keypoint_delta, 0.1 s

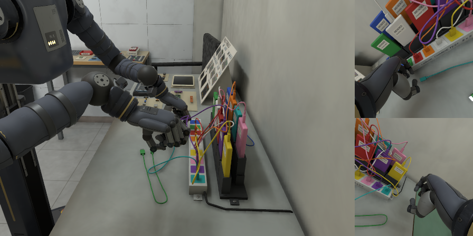R -11 352 551, 30 95 -2, 95 -30 -6, 12, tips 17 28 107, 17 66 108, 7 43 74, -10 40 66, -22 39 60. L 1 480 918, 0 100 0, -100 0 -4, 7, tips 17 -31 106, 18 -63 107, 7 -44 74, -10 -40 66, -21 -39 60. Base. Camera 1265, 0 44 90, 100 -1 0

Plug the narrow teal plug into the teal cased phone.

R500500500495501500504499500t500499500i500501501m500500500r500500499l500500500 L499525499496500502505500502t500501500i500500500m500500500r500500500l500500500 B500500500
